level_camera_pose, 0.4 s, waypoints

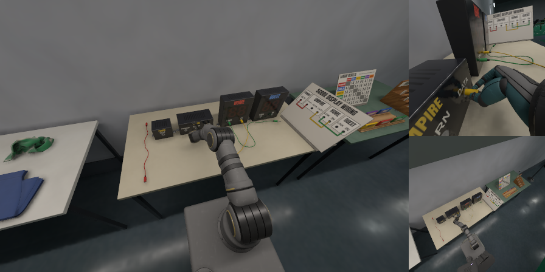R 26 707 693, -11 59 80, 99 0 13, 0, tips 10 31 103, 13 50 105, 6 38 53. Base. Head -14 49. Camera 758, 0 75 66, 100 0 0
R506677423489559580599500513000t500500500i500500500m500500500 B500500500 E500500

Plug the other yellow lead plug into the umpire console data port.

R507677422489559580599500514000t507528484i507470483 E501500
